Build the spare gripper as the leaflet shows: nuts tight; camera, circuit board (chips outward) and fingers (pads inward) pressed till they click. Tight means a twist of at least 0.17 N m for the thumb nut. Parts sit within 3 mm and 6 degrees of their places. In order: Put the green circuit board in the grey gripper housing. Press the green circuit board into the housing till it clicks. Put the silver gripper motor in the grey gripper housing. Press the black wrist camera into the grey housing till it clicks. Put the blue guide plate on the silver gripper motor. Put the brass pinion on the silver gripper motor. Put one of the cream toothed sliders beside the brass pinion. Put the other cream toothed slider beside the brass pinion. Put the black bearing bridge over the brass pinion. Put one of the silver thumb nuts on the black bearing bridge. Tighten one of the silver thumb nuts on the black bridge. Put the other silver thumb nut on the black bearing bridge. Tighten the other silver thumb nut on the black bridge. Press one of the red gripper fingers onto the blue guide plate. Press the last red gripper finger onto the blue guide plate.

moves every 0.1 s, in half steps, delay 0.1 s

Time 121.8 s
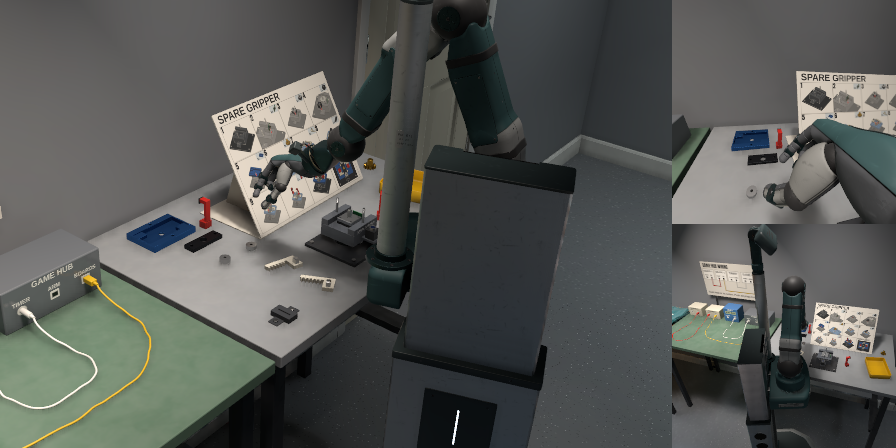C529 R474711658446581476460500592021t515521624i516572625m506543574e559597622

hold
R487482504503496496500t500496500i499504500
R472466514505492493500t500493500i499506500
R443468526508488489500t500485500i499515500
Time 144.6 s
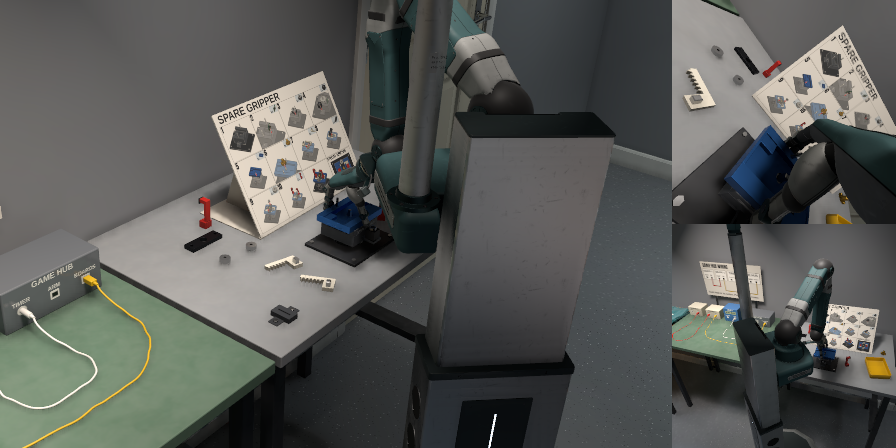C529 R520731684512598516421499561093t514493624i521602626m504600626e537591664

hold
Ri500503499
hold
Rt501501501i501504499
R502498500
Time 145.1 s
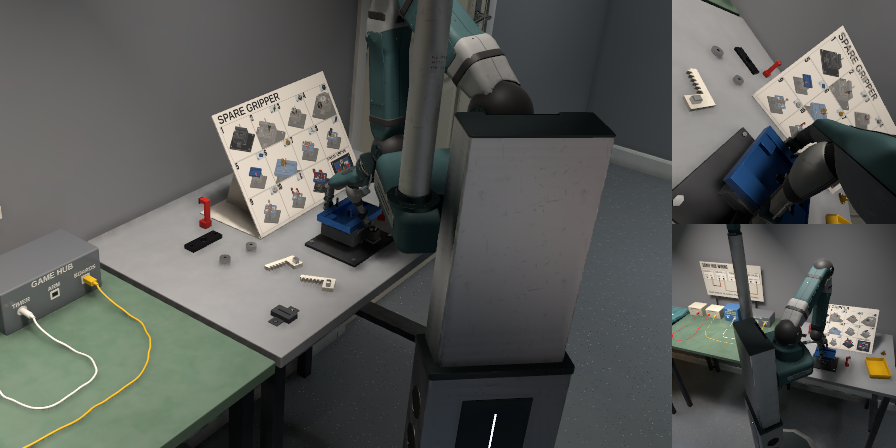C529 R520731684512598516421500561096t514491623i521602626m504603626e537591664

R502486500
R500472500t500499500i500499500
R500464500t500498499i500499500m500501500
R500466500t500498499m500502500
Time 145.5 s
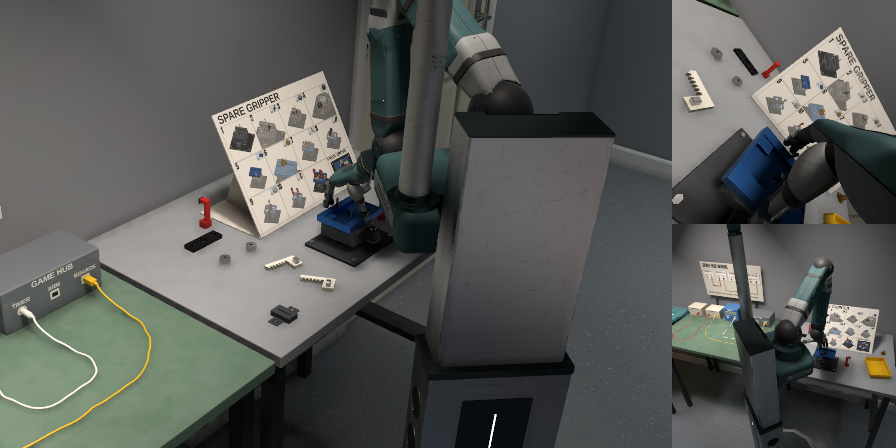C529 R521729684512598516421500561096t515492624i522604625m504603626e538588663

R500478500t500498499i500502499
Ri500502500
Rt500499500m500501499
Rt500499500
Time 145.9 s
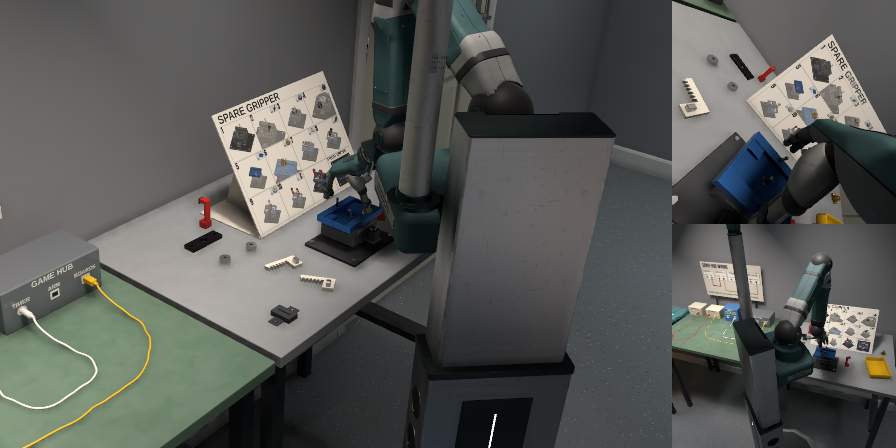C529 R520724684512598516421500561096t515490623i522605624m504605626e540583660

hold
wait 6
Ri499500500m500496500
Ri497500500m500477497
Ri495500500m501450480
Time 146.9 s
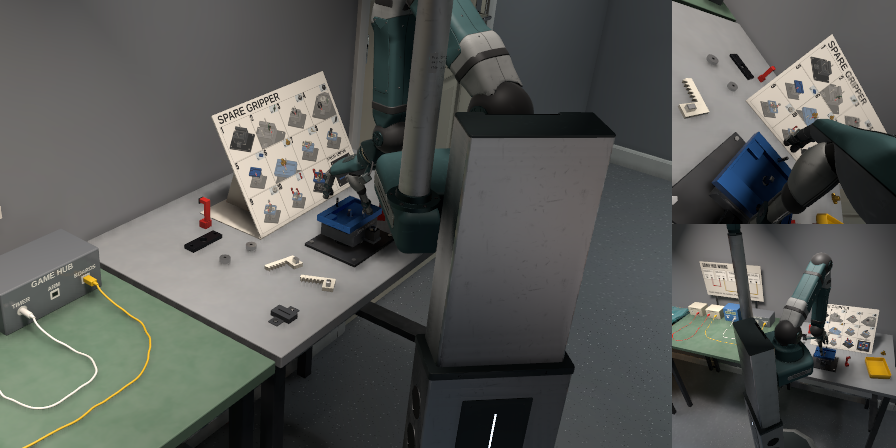C529 R520724684512598516421500561096t515488623i521605624m504605625e540584660

Rt500499500i495500500m502445457
Rm502463456
Rm501487472
Rm501497491
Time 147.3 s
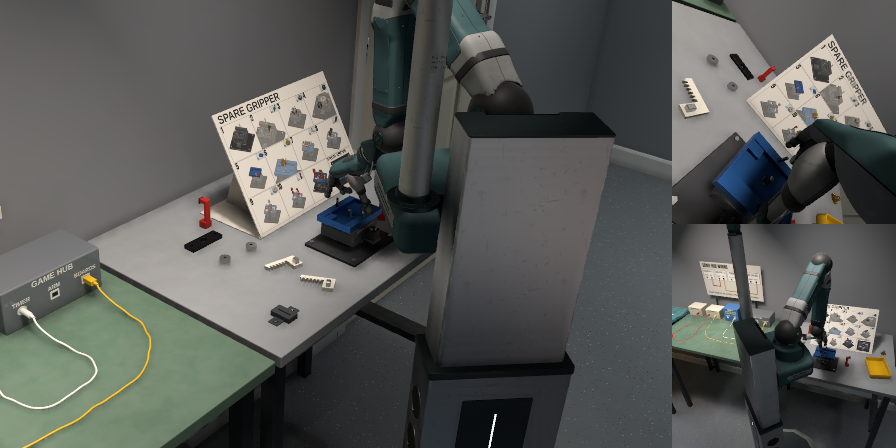C529 R520724684512598516421500561073t515488623i516605624m505546587e540584660

Rm500499495
Rt500503501i500498501
R504486511500506502500m500500497
R506468525497514506500i500494501
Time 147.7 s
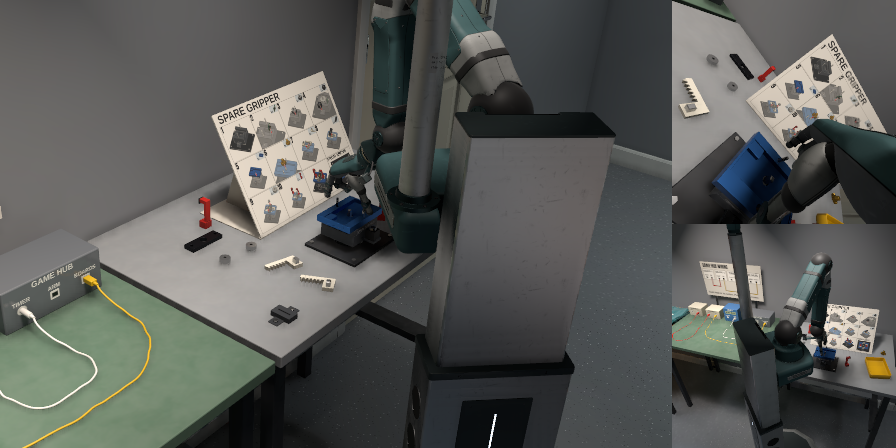C529 R520724684512598516421500561071t515488623i516605624m506544575e540584660

R511468544497524510500t500504501
R515484561496530514500t500508501i500494501
R519496572496534514500t500506500i500494500
R521500576494534513500t500507500i500491500
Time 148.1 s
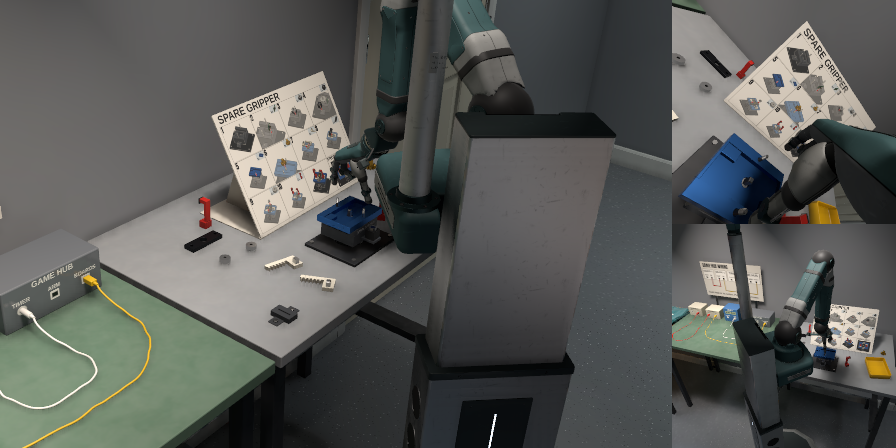C529 R522719692507599512431496572062t515494625i516598625m506543575e546580660

R523498576496534516500t499508500i499493500
R522498578498534516500t500505500m500500499
R522500580498532516500t500501500i500498500m500500499
R524500581496532516500t500510500i500492500m501500500
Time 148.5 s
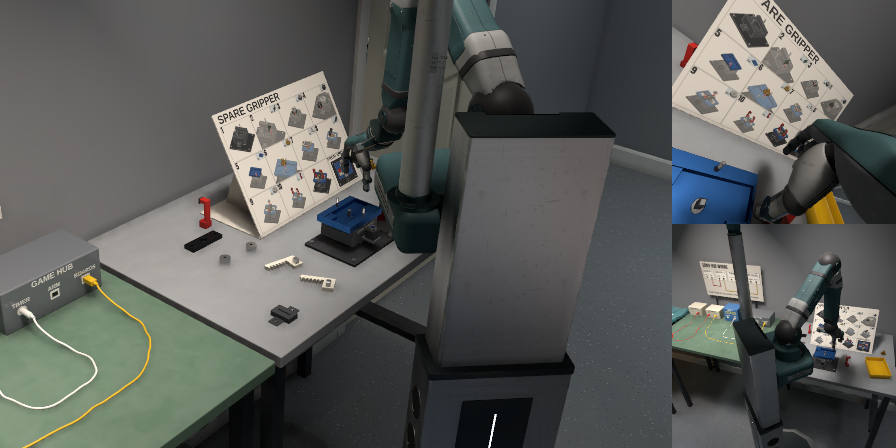C529 R525719707499600507451493587049t515503625i515589626m506543574e551582665

R526500583497534518500t500511500i500489500m500500501
R525498585499534518500i500489500
R525502585497532518500t500509500i500488500
R525506585497532518500t500509500i500495500
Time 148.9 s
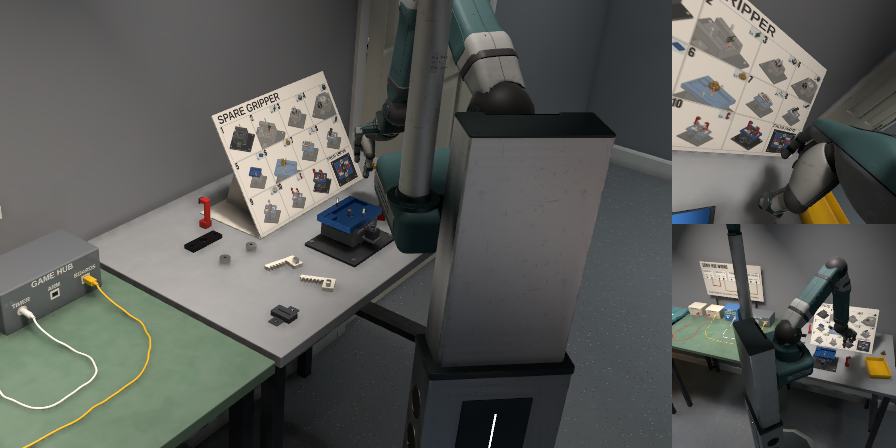C529 R529719724488599506475491596034t515512625i515579626m506543575e556585671

R527512585499532520500t500509500i500494500
R529516585501532520500t500500499i500495499m500500499
R529520587501530520500t501505499i501488498m500500497
R529524587499530520500t500501500i500498500m500500499
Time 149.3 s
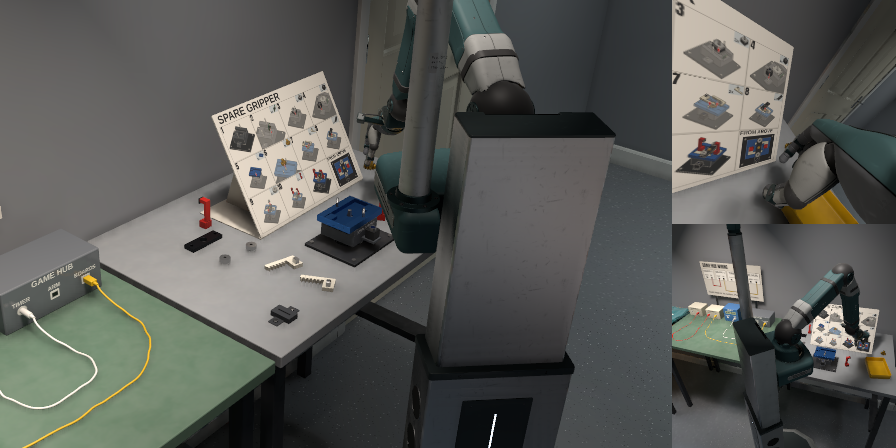C529 R534721742476597508499491600021t515521625i515571625m506543575e560592677

R529524587501530522500t500508499i500495499m500500499
R531524588501530522500t499500500i500503501m500500502
R531526590501530522500t500501500i500503500
R531528590501530522500
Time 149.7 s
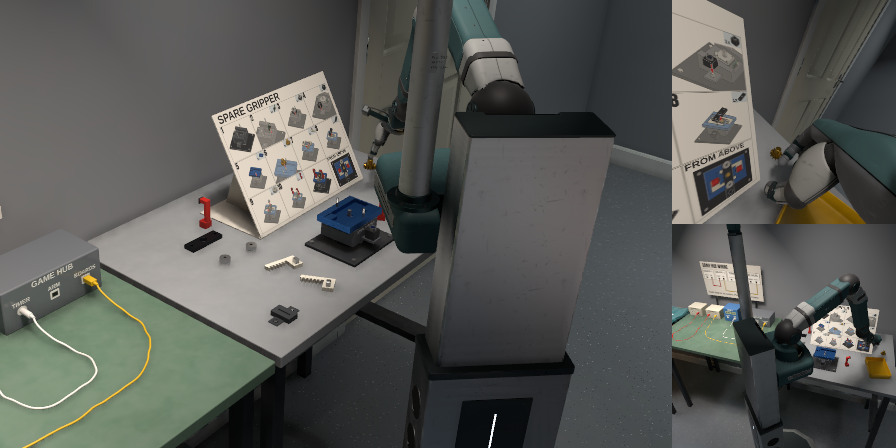C529 R538726761464592514522494597014t515525624i516566625m506543573e564603684

R531528588503528523500i499502500
R528530583503526521500
R523536560502518514500
R515540535501510508500
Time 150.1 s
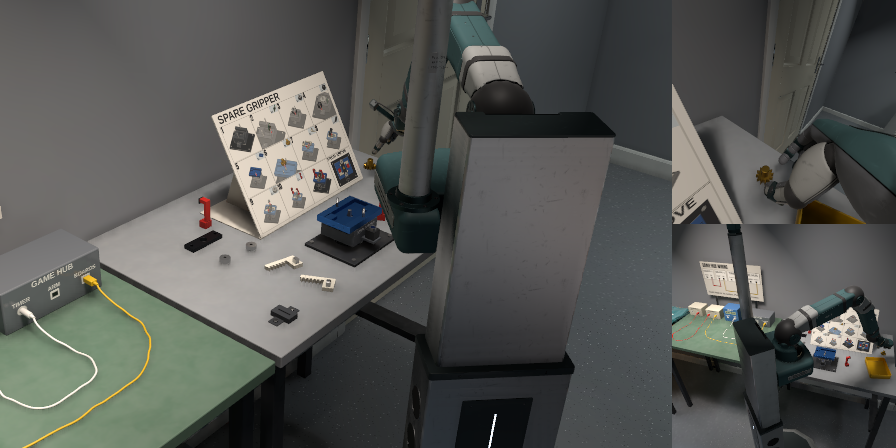C529 R543732779453585523542499591017t515524624i515570625m506543574e567617689

R508530515501506504500
hold
hold
hold
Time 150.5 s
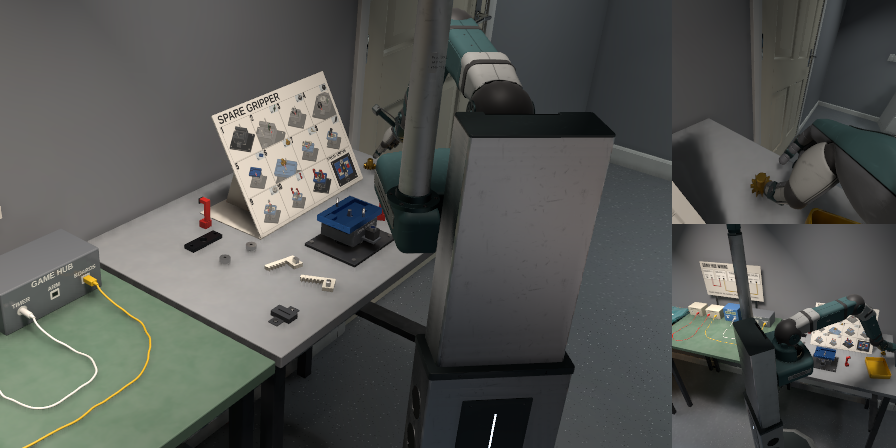C529 R545738784451583525546501589017t515524624i515570625m506543574e568626691

hold
hold
R489510504
R479522507500498502500
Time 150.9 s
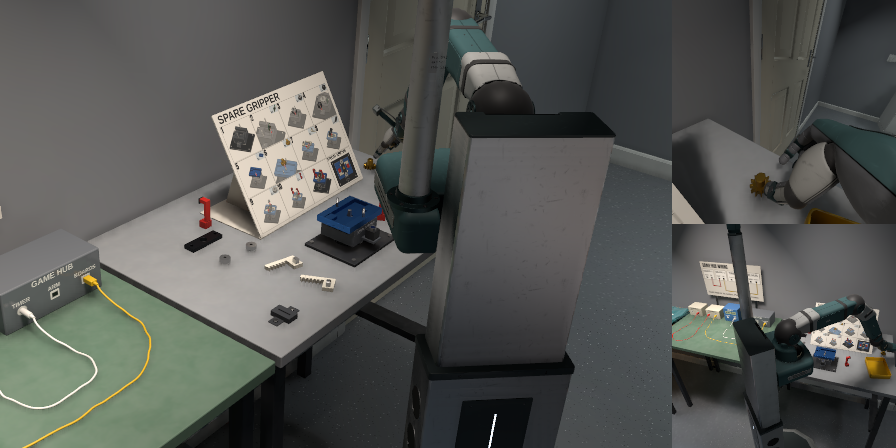C529 R545738784451583525546500589017t515524624i515570625m506543574e568626691

R476530509
R480530509
R485524508502500502500
R489520506
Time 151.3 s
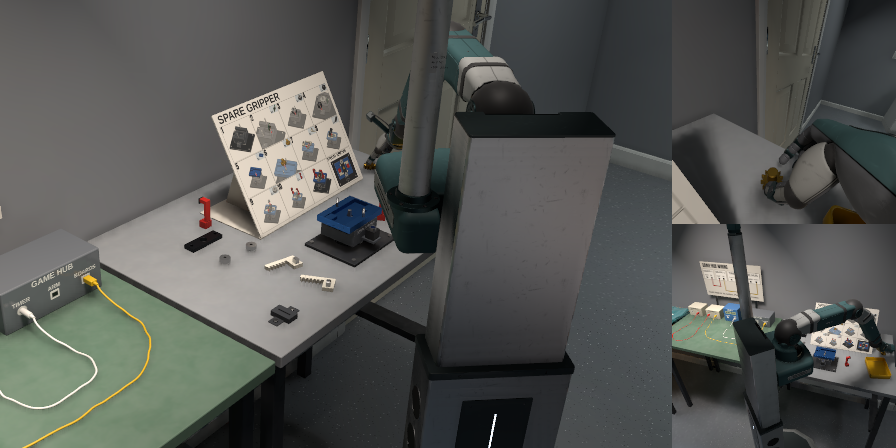C529 R540744786450583524545501589017t515524624i515570625m506543574e566633691

R493512503500500500500
hold
hold
Rt500504500i500496500
hold
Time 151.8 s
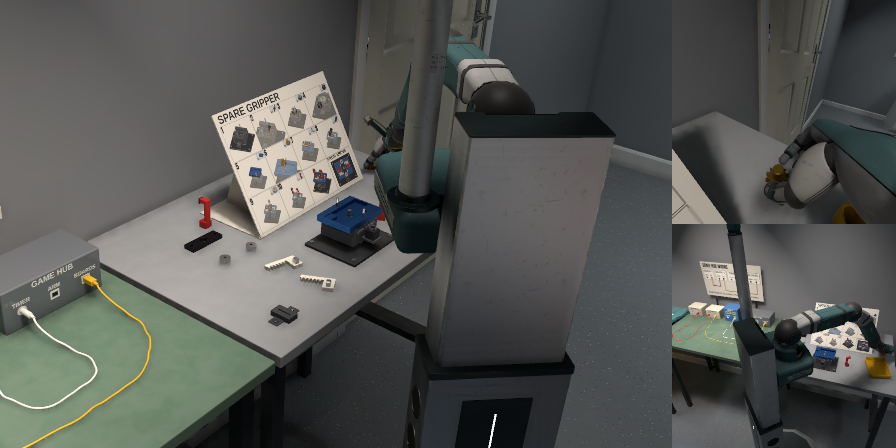C529 R539746787449582525545501589017t515524624i515570625m506543574e566636691

Rt500504500i500496500
Rt500504500i500496500
Ri500496500
Rt499503500i500496500
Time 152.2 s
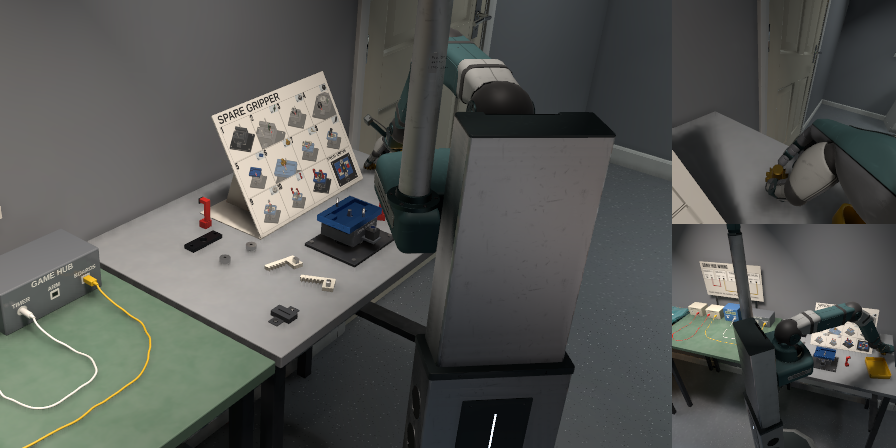C529 R539746787449582525545501589011t515529624i515566625m506543574e566636691

Rt499503500i500495500
Rt500503500i501495500
Rt500504500i500495500
Rt500502499i500497499
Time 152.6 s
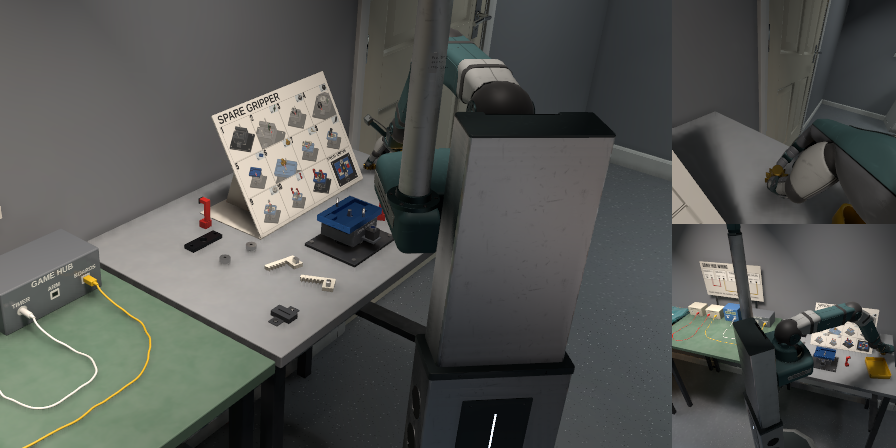C529 R539746787449582525545501589006t515532624i515561626m506543574e566636691

Rt501506498i501494497m500500498
Rt501510497i502490496m500500497
Rt501511497
Rm500500497
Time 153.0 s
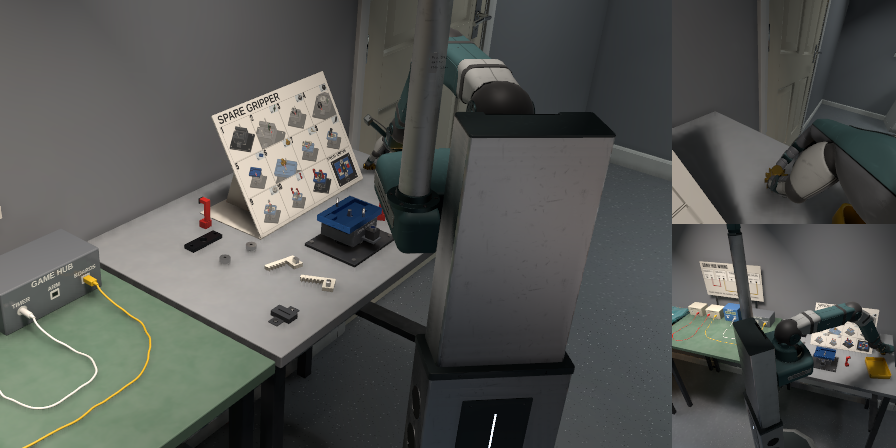C529 R539746787449582525545501589004t515533624i516559625m506544572e566636691

R500498500i501490497m500500497
R500486500m500500497
R500474500m500500497
R500468500
R500470500m500500497
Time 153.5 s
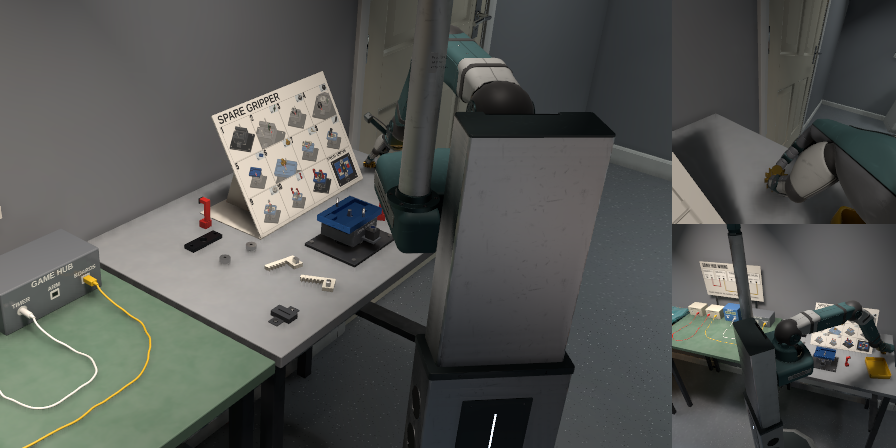C529 R539743787449582525545501589003t515533624i516559625m506544569e566634691

R500480500
Rm500500497
hold
Rm500501497
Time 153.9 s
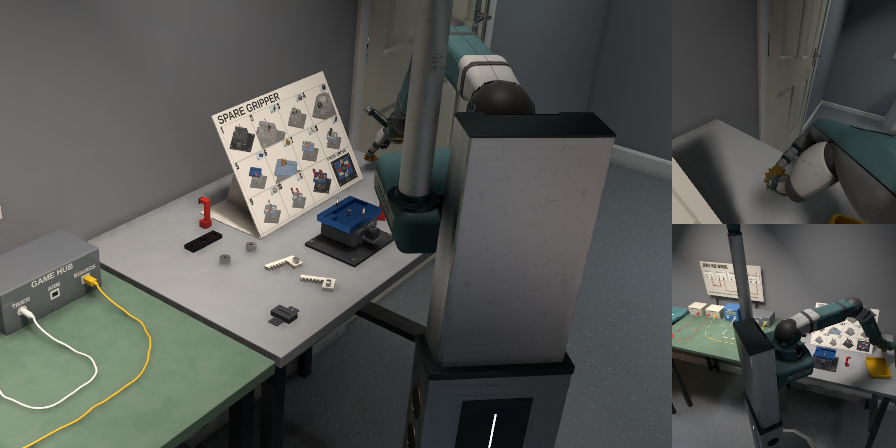C529 R539739787449582525545501589003t515533624i516559625m507544565e566630691

hold
hold
R500494500
R500482500e502482500
R500466500e502466500
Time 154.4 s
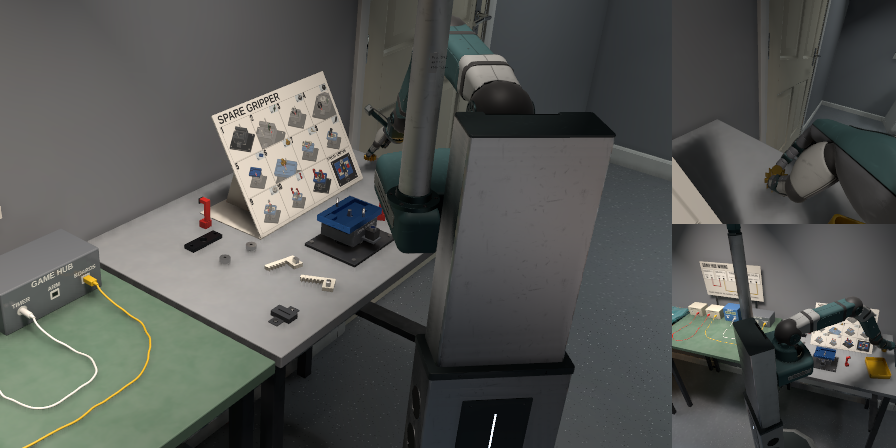C529 R539738787449582525545501589004t515533624i516559625m507545563e566630691

R500452500e500454500
R500446498e500446500
R500446500e500446500
R500450500e500450500
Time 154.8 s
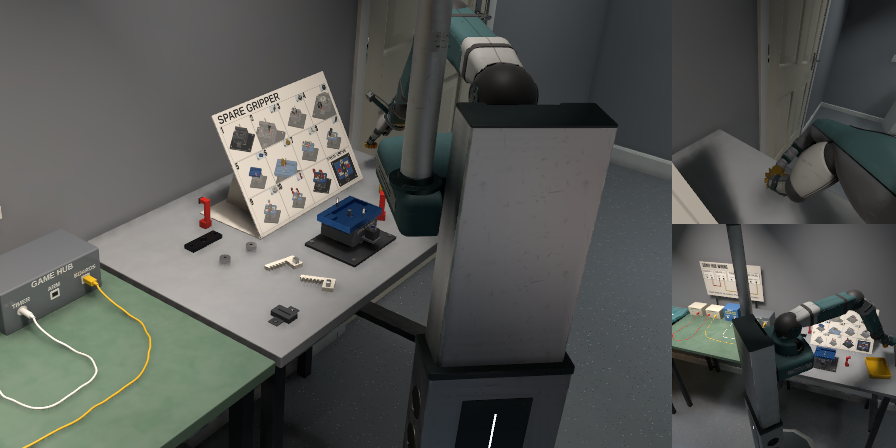C529 R539728787449582525545501589004t515533624i516559625m507545563e566621691

R500454500e500454500
R500462500e500460500
R500476500e502476502
hold
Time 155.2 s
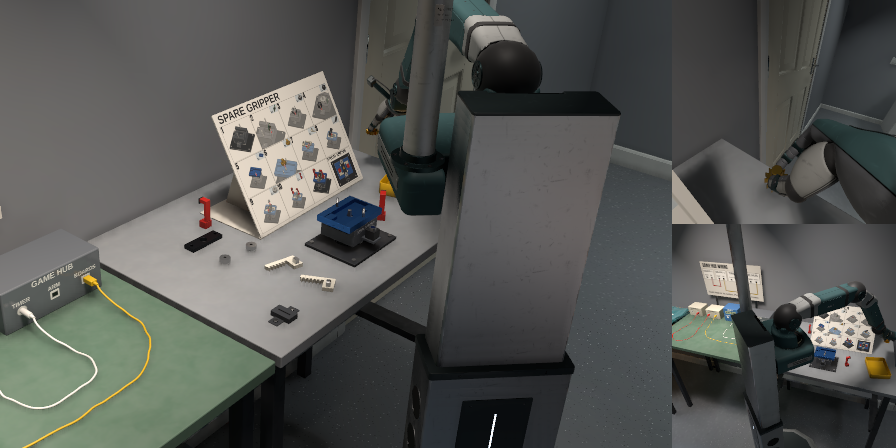C529 R539719787449582525545501589004t515533624i516559625m507545563e566611691

hold
R500500500
hold
hold
R498480486500500500500
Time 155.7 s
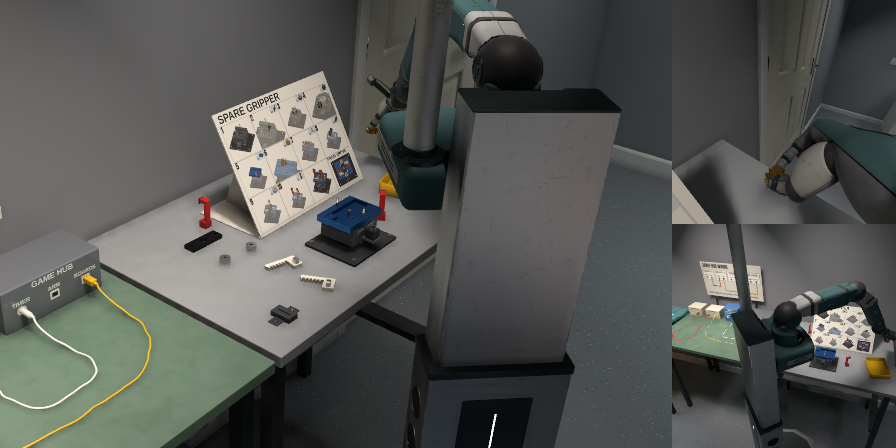C529 R539719787449582525545501589004t515533624i516559625m507545563e566610691

R495466467500498500500
R490470436500496500500
R484488408500494500500
R480496396498494500500
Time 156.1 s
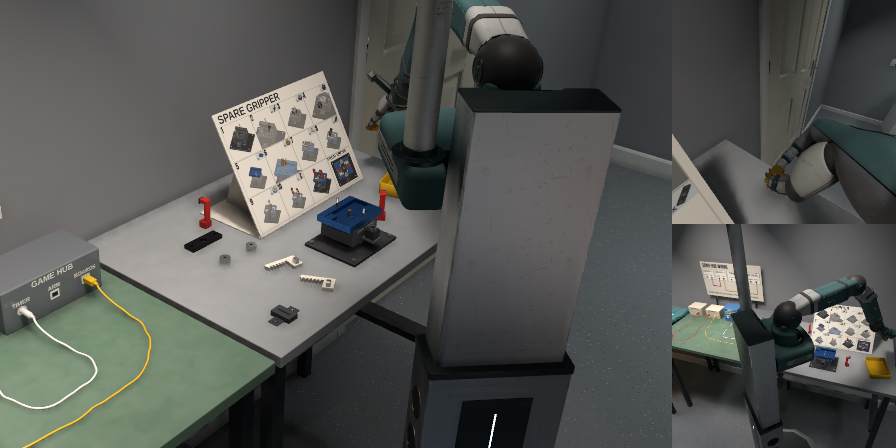C529 R538714780449582524544501590004t515533624i516559625m507545563e565601690

R478500395498492500500t502511497
R478500395498492500500
R476502393498492500500
R476502393498492502500
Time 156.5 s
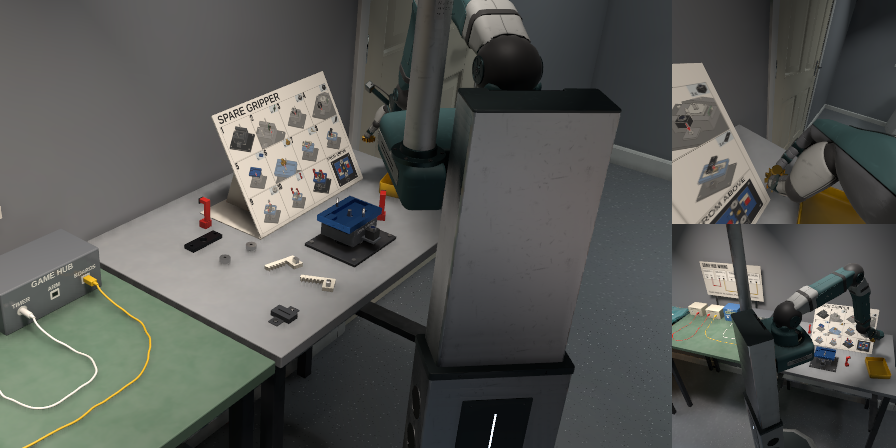C529 R535714761448583522540501592004t515533624i516559625m507545563e562591686

R476502393498490500500
R478502393498490500500
R480504394498490500500
R478506393498490502500
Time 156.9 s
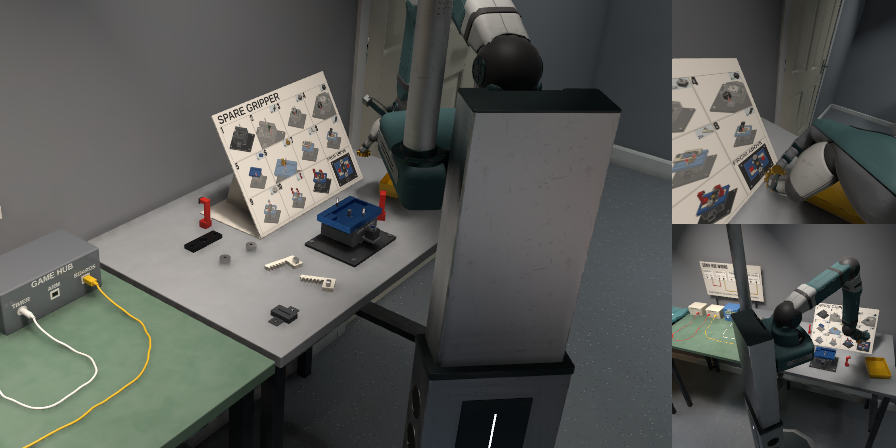C529 R531714736447583517534502594004t515533624i516559625m507545563e557585683

R478506393498488502500
R480506394500488500500
R480506394500486500500
R480508394498486500500
